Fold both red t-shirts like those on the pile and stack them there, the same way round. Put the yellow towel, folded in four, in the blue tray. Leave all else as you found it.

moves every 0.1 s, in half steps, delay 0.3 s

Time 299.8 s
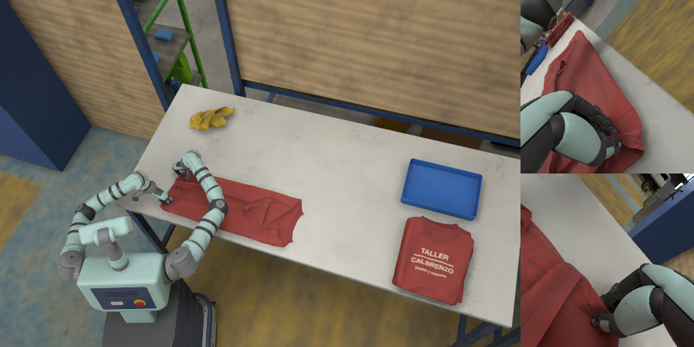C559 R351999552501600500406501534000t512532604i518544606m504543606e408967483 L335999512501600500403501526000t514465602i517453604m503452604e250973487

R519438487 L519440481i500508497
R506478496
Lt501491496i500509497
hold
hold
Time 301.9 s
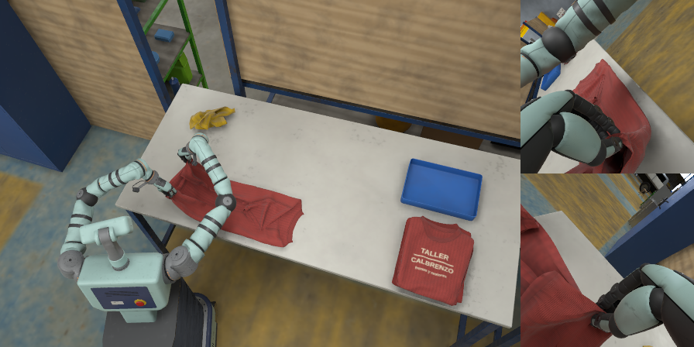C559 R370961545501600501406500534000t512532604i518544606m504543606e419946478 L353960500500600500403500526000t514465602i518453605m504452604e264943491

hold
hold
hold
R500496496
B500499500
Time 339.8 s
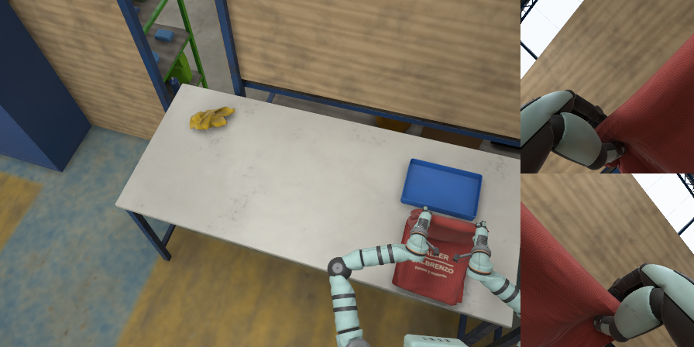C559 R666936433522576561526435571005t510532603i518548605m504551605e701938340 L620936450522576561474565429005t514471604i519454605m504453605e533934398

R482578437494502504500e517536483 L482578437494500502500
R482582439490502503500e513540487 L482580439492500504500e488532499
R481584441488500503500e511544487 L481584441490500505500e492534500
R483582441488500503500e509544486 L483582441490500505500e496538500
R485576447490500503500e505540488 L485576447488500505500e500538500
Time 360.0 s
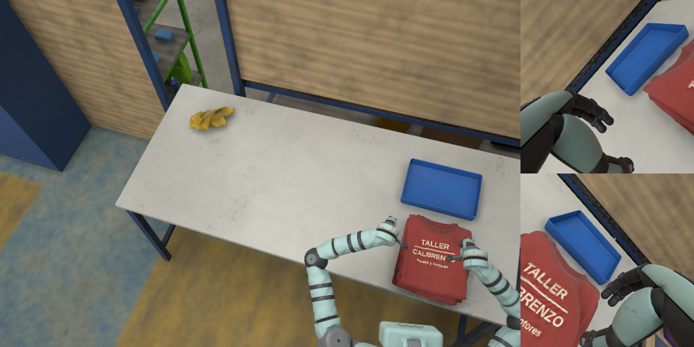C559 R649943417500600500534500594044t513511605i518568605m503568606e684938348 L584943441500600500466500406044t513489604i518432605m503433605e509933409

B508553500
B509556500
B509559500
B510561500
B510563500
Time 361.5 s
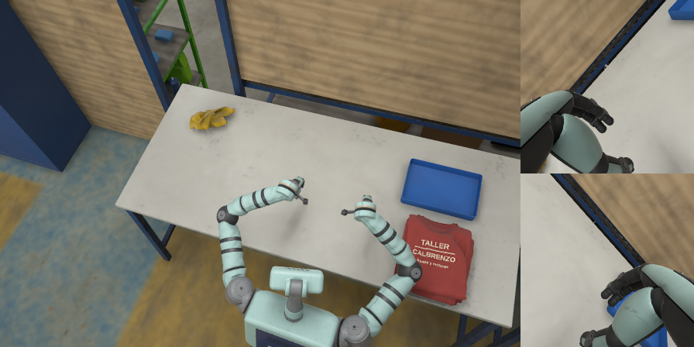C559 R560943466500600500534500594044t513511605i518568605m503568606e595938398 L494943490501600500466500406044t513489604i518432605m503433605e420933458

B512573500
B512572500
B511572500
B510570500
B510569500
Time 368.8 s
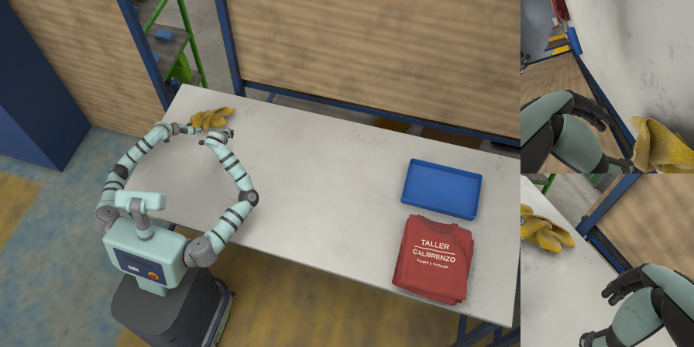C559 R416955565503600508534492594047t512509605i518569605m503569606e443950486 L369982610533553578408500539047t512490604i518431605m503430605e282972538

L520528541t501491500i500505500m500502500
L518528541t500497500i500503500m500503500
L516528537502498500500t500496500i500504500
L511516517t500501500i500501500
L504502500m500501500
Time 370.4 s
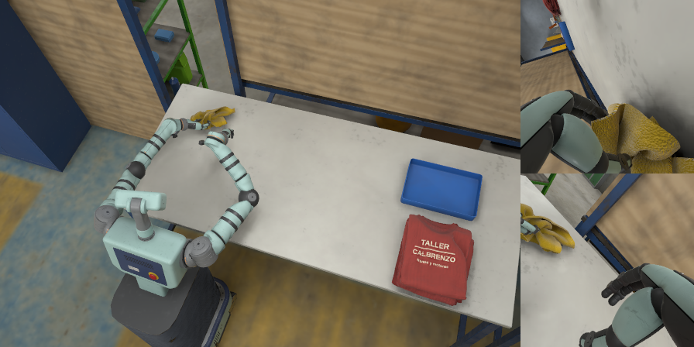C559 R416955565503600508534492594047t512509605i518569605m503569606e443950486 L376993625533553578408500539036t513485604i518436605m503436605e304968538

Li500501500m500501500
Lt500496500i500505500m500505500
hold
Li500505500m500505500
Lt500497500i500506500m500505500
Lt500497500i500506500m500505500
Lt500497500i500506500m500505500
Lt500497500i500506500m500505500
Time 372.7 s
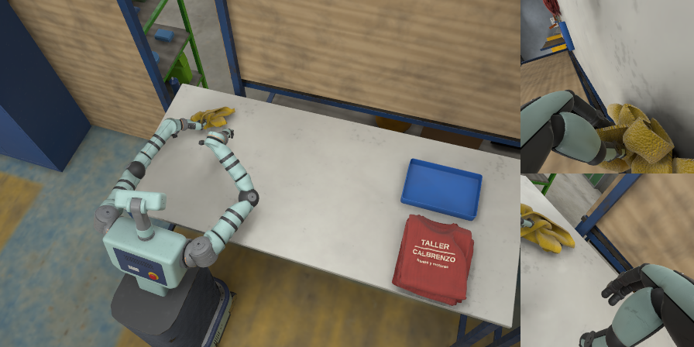C559 R417955565503600508534492594047t512509605i518569605m503569606e443950486 L376993624533553578408500539000t512472605i519458606m504459606e304968538

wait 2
R502496496500494500500 L495478490498500500500
R508496492502490500500 L491460483496500502500
R515496491502486500500 L487442477496500502500
R519498489500480500500 L486426469496500502500
R519498489500478500500 L484420465494500502500
R517496491500480500500e506518494 L484418465494500502500
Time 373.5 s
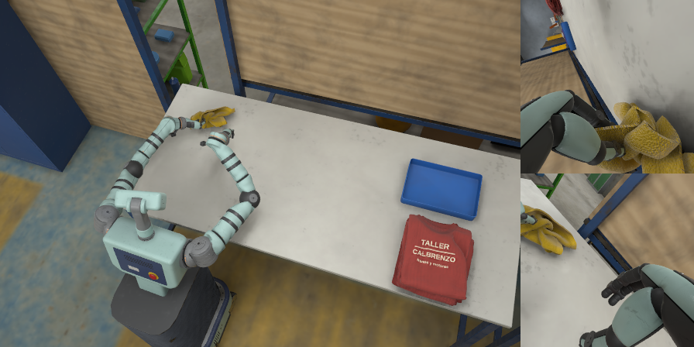C559 R418955565502600509527491596047t512509605i518569605m503569606e445952484 L374986622532555577408500539000t512471605i519459605m504459606e299967539

R514496493500480500500 L482418461492500504500
R514498493500480500500 L480416457490498503500e472454506
R515498491500480500500 L481412453490496503500
R515496491500480500500 L479412449490498503500
R515498491500480500500 L479412449490498503500
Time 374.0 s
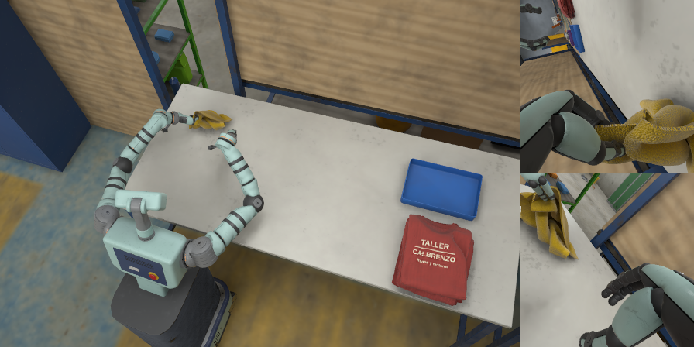C559 R423955563501600509508491599047t512509605i518569605m503569606e448955481 L370965612530561573407500538000t512471605i519459605m504459606e288958541

R512496493500478500500 L481410447490498503500
R512496493500480500500 L481412447490498503500
R512498493500480500500 L479412447490498503500
R512498493500480500500 L479412447490498503500
R512496493500480500500 L481412447488496503500
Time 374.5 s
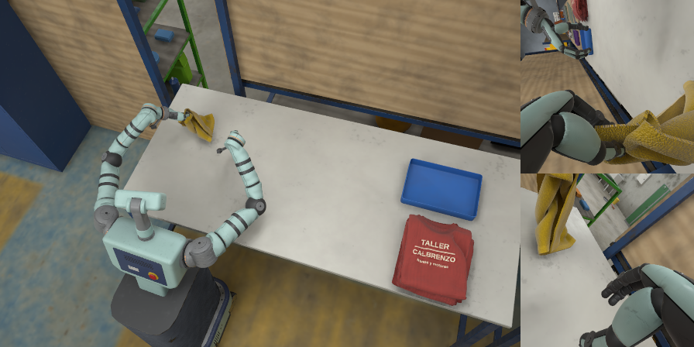C559 R427955562499600509489491599047t512509605i518569605m503569606e450956479 L365944600526568569406500535000t512471605i519459605m504459606e282947541

R512496493500480500500 L481414447488496505500
R512496493500480500500 L481414445488496505500
R510496493500478500500 L481414445488496503500
R510498493500478500500 L479414445488496503500
R510496495500480500500 L479414445488496503500
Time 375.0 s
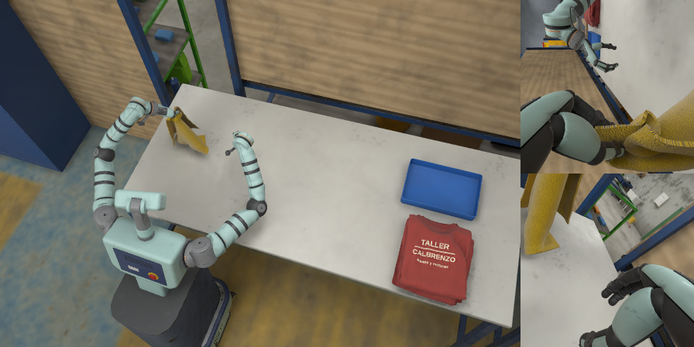C559 R431955560497600508468491594047t512509605i518569605m503569606e451957478 L359918584520577561405500531000t512471605i519459605m504460606e280928538

R510496495500480500500 L481414443488496503500
R508498492500480500500 L481414443488496503500
R508498492500482500500 L481416445490496503500
R508496494500484500500 L485434455492498504500
R504496496500488500500 L490456467494498502500
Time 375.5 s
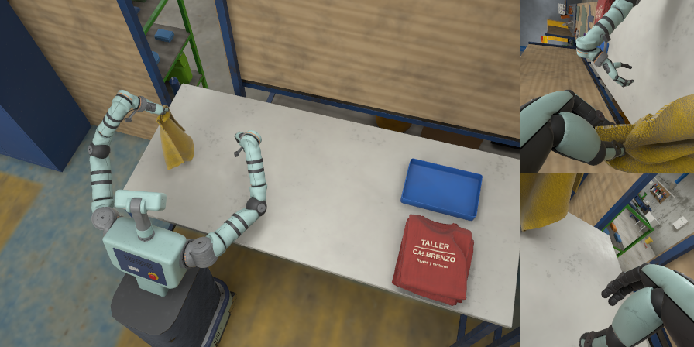C559 R434955559495600508450491586047t512509605i518569605m503569606e451957478 L353895569515584552404500528000t512471605i519459605m504460606e282910531

L495476484
hold
hold
hold
hold
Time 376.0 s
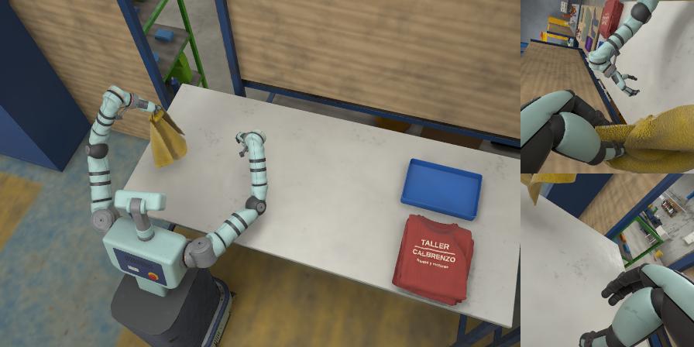C559 R435955559494600507442491581047t512509605i518569605m503569606e450956479 L351885562513586549403500526000t512471605i519459605m504460606e285902526

hold
R498496496 L498498498
L498500500
hold
hold
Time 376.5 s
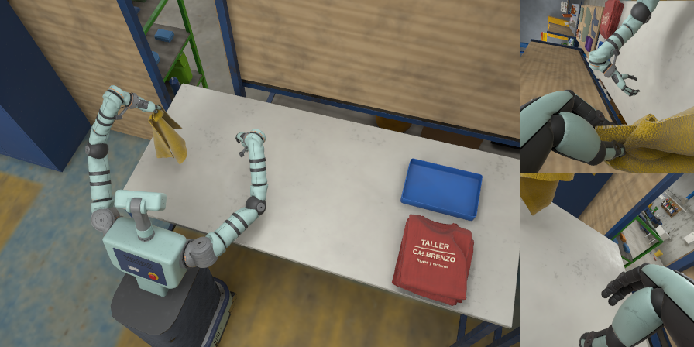C559 R435955559494600507443491581047t512509605i518569605m503569606e450956479 L351885562513586549403500526000t512471605i519459605m504460606e285902527

hold
hold
hold
hold
hold
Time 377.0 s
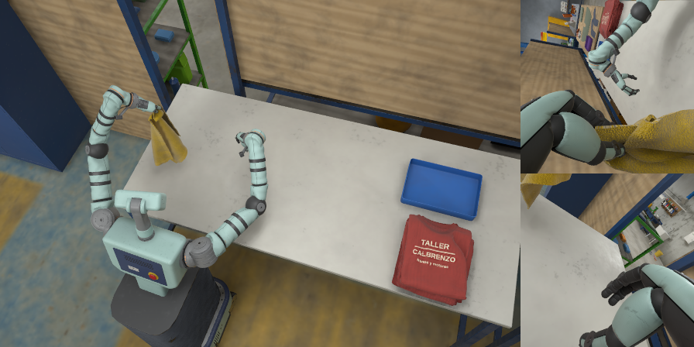C559 R435955559494600507443491581047t512509605i518569605m503569606e450956479 L351885562513586549403500526000t512471605i519459605m504460606e285902527

hold
hold
hold
hold
hold
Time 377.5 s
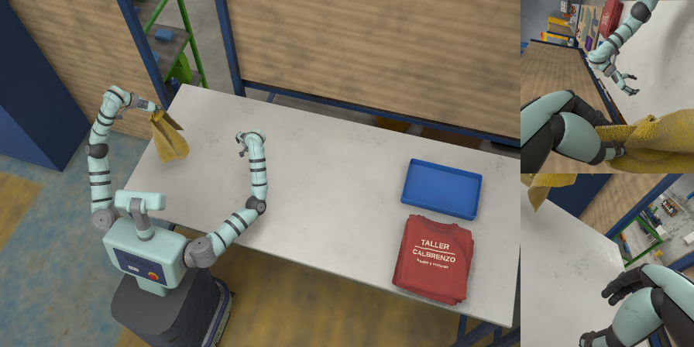C559 R435955559494600507443491581047t512509605i518569605m503569606e450956479 L351885562513586549403500526000t512471605i519459605m504460606e285902527

hold
hold
hold
hold
hold
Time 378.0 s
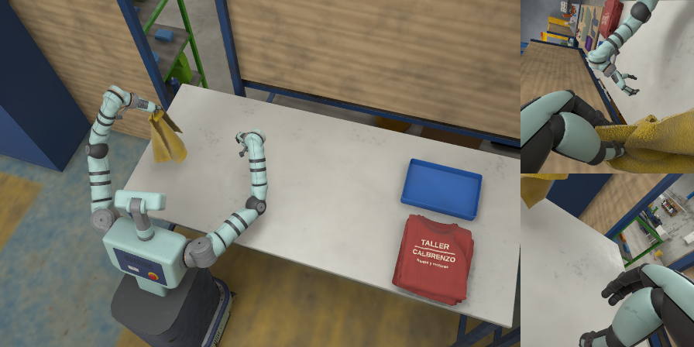C559 R435955559494600507443491581047t512509605i518569605m503569606e450956479 L351885562513586549403500526000t512471605i519459605m504460606e285902527

hold
hold
hold
hold
hold
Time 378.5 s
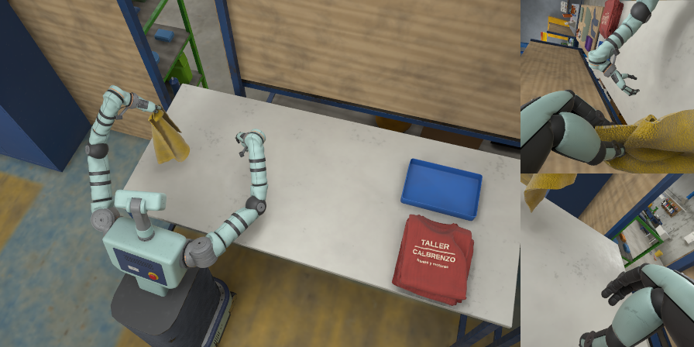C559 R435955559494600507443491581047t512509605i518569605m503569606e450956479 L351885562513586549403500526000t512471605i519459605m504460606e285902527

hold
hold
hold
hold
hold
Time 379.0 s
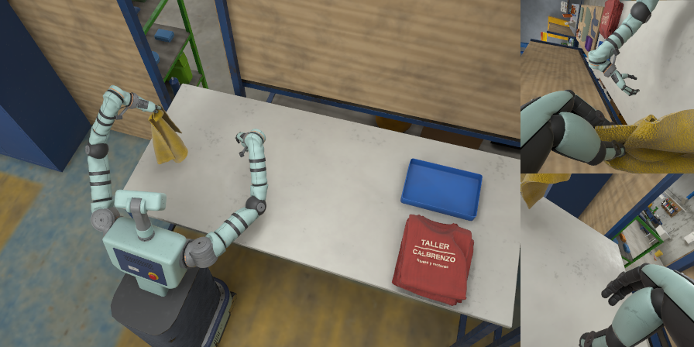C559 R435955559494600507443491581047t512509605i518569605m503569606e450956479 L351885562513586549403500526000t512471605i519459605m504460606e285902527

hold
hold
hold
hold
hold
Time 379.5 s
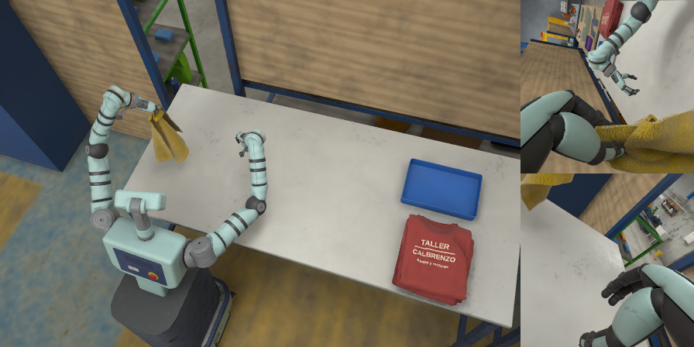C559 R435955559494600507443491581047t512509605i518569605m503569606e450956479 L351885562513586549403500526000t512471605i519459605m504460606e285902527

hold
hold
hold
hold
hold
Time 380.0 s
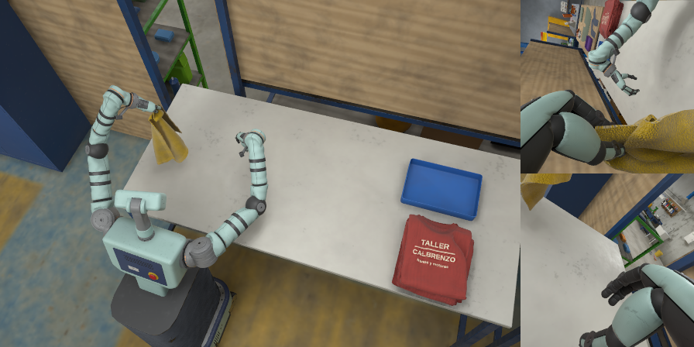C559 R435955559494600507443491581047t512509605i518569605m503569606e450956479 L351885562513586549403500526000t512471605i519459605m504460606e285902527

hold
hold
hold
hold
hold
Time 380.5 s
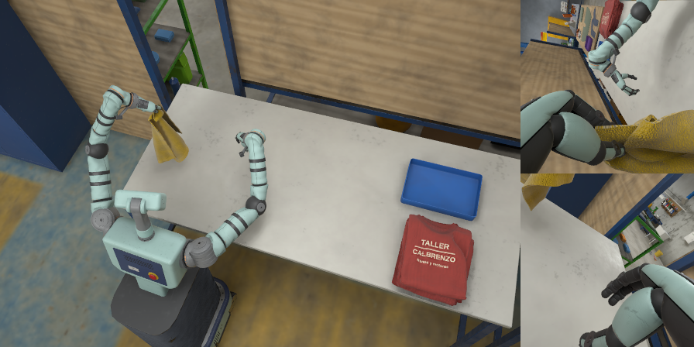C559 R435955559494600507443491581047t512509605i518569605m503569606e450956479 L351885562513586549403500526000t512471605i519459605m504460606e285902527

hold
hold
hold
hold
hold
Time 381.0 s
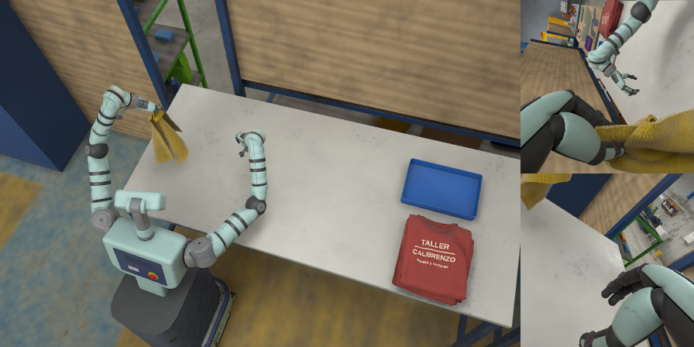C559 R435955559494600507443491581047t512509605i518569605m503569606e450956479 L351885562513586549403500526000t512471605i519459605m504460606e285902527

hold
hold
hold
hold
hold
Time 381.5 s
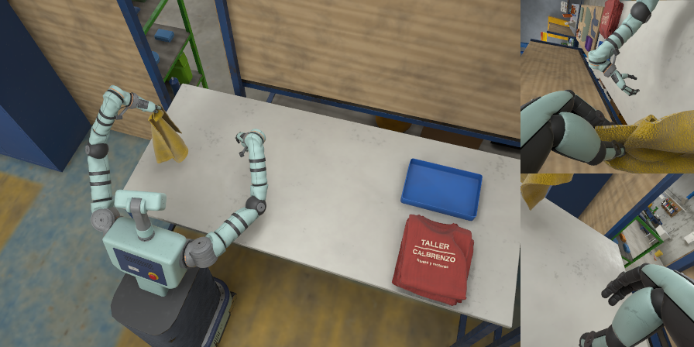C559 R435955559494600507443491581047t512509605i518569605m503569606e450956479 L351885562513586549403500526000t512471605i519459605m504460606e285902527

hold
hold
hold
hold
R496494496500502502500
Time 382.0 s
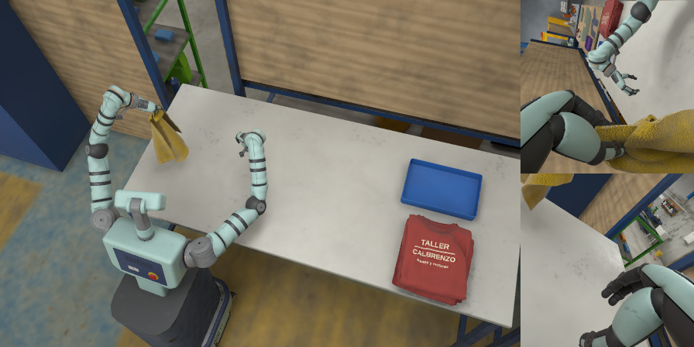C559 R435955559494600507443491581047t512509605i518569605m503569606e450956479 L351885562513586549403500526000t512471605i519459605m504460606e285902527

R492488496501512510500
R484478495503524522500e517500483
R472468492502534536500e532492468
R463464488501542550500e541488454
R453468483496544564500e543490444
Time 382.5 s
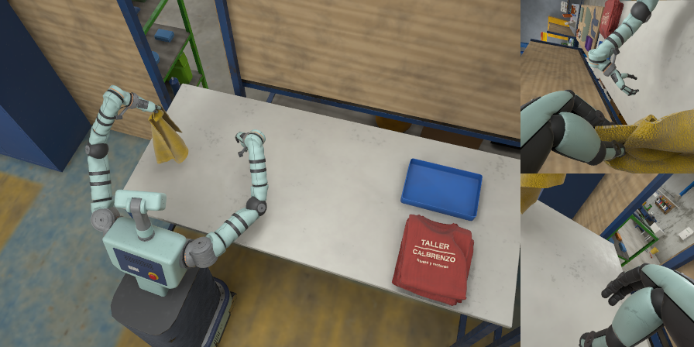C559 R433953558487599509452486586047t512509605i518569605m503569606e453956477 L351885562513586549403500526000t512471605i519459605m504460606e285902527

R449474477492542574500e542488438
R450486471485540579500e540488434
R456492467481534579500e534486436
R466500468480528573500e527488442
R476502471481522559500e519490453
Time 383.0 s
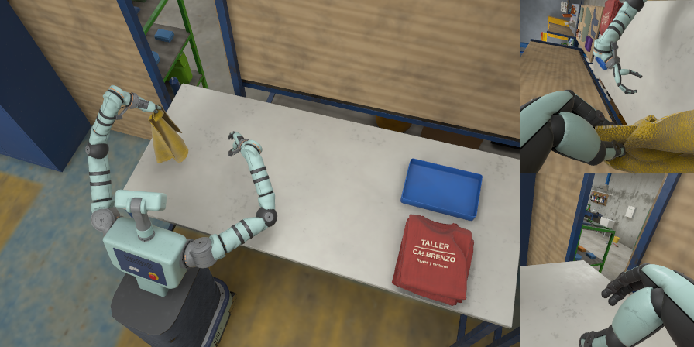C559 R421946555443581517497477597047t513509605i518569605m503569606e462953464 L351885562513586549403500526000t512471605i519459605m504460606e285902527

R485502479485514543500e512494469
R493498488493508524500
hold
hold
hold
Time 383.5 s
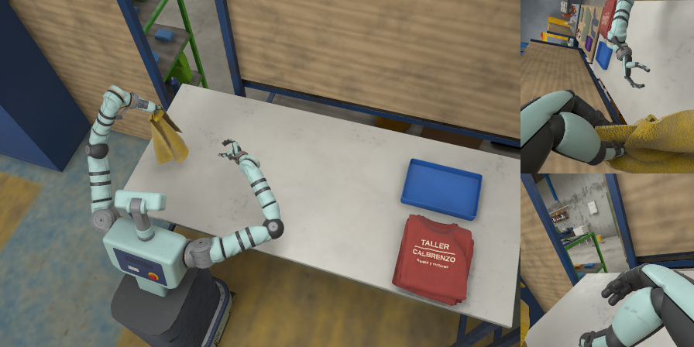C559 R413945548413543523525499597047t513509605i518569605m503569606e469948449 L351885562513586549403500526000t512471605i519459605m504460606e285902527

hold
R496498498
hold
hold
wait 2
L498496500496496496500
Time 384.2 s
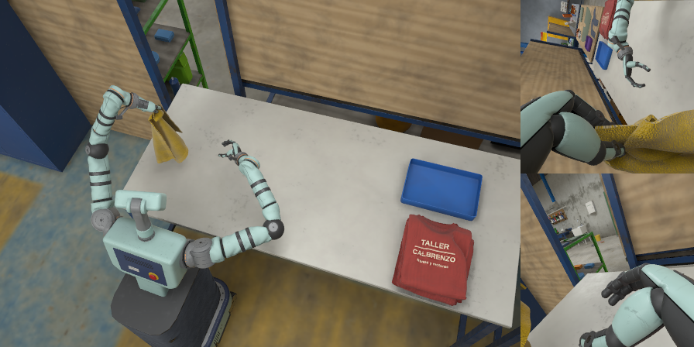C559 R413945548412542523526500597047t513509605i518569605m503569606e470948448 L351885562513586549403500526000t512471605i519459605m504460606e285903527

L496496502494490492500
L496496504493484488500
L496494504489482485500
L496494504489480483500
L496494506489480481500
L496496506489480481500
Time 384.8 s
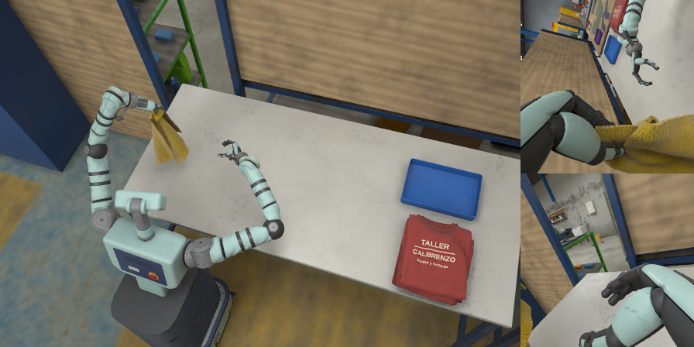C559 R413945548412542523526500597047t513509605i518569605m503569606e470948448 L351885563515588545402508517000t512471605i519459605m504460606e283903527

L496496504489480483500e480506501
L496494504489480483500
R498496498 L496494504489480483500
L496496504489480481500
L496496506489480481500
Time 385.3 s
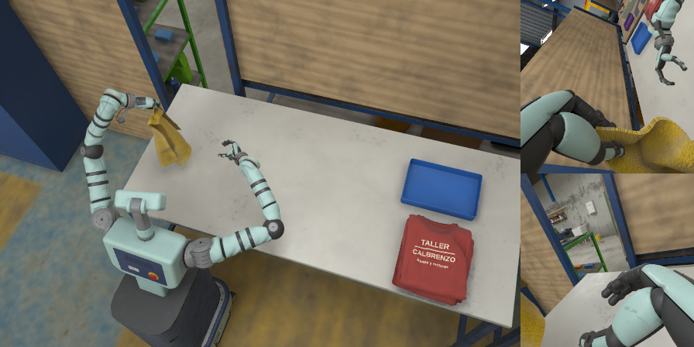C559 R413945548413542523526500597047t513509605i518569605m503569606e470948448 L351885565522590539404526494000t511471605i519459605m504459606e277906528

L496496506489480483500
L496496504489480483500
L498496504489480483500
L498496504489480483500
L496496506487482483500
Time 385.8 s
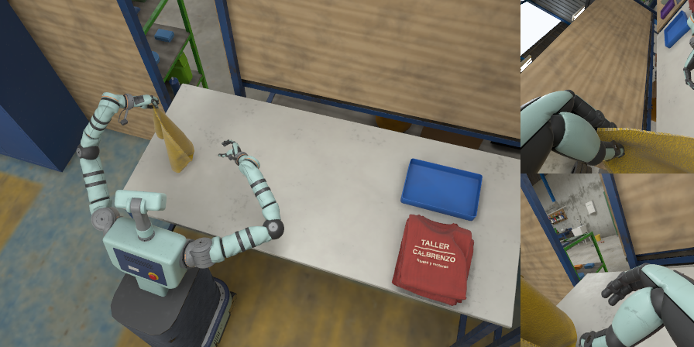C559 R413945548412542523526500597047t513509605i518569605m503569606e470948448 L350884567530589534413540472000t511471605i519459605m504459606e271908528

L496498506485482485500
L496498506483482487500
L496496504483482487500
L498496504483482485500
L498498504483482485500
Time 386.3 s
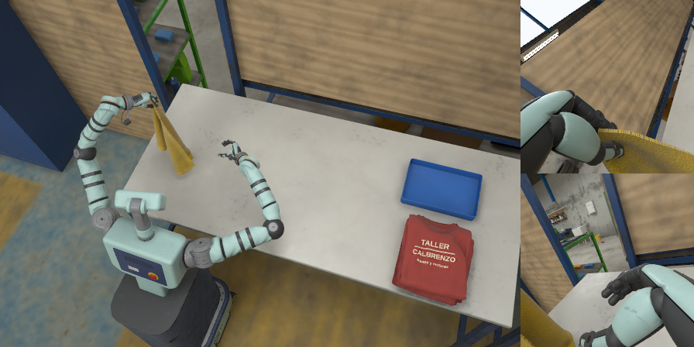C559 R413945548413542523526500597047t513509605i518569605m503569606e470948448 L350884569536589529425546453000t511471605i519460605m504459606e269908528

L496498506483482487500
L496496506483482487500
L496496504483482485500
L496498504483482485500
L496496504483484487500
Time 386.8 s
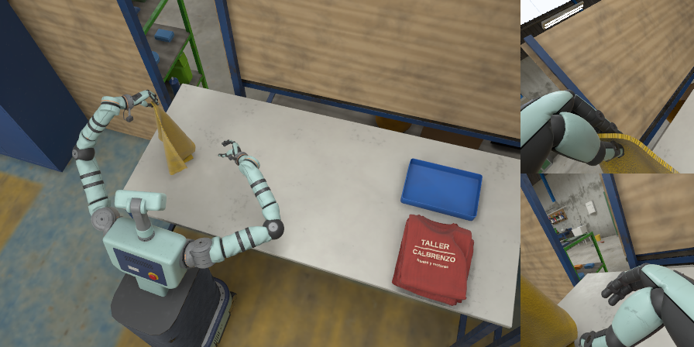C559 R413945548413542523526500597047t513509605i518569605m503569606e470948448 L350884571545587520443545431000t510471605i519460605m504459606e267908527

L496496504483484487500
L498498504483482485500
L498498504483482487500
L496498504487486489500
L498496500492490494500
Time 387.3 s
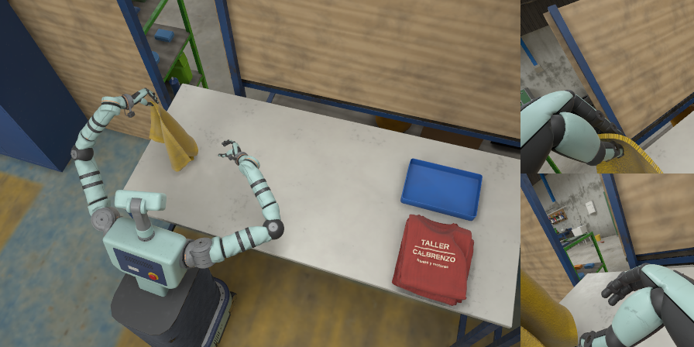C559 R413945548413542523526500597047t513509605i518569605m503569606e470948448 L349884572553584514459539417000t510471605i519460605m504459606e267907526

L498496498496496496500
hold
L498498498500500500500
hold
hold
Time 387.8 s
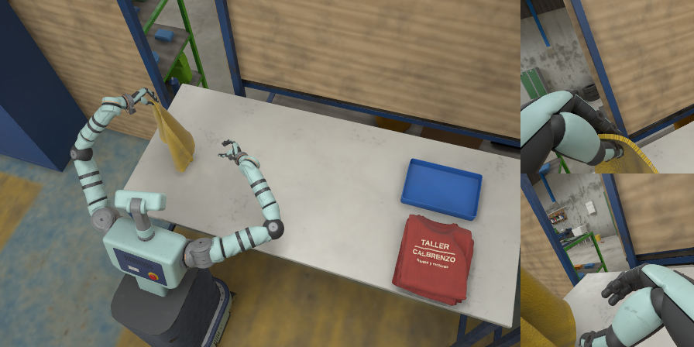C559 R413945548413542523526500597047t513509605i518569605m503569606e470948448 L349884573558581511470534411000t510471605i519460605m504459606e266907526

hold
hold
hold
hold
hold
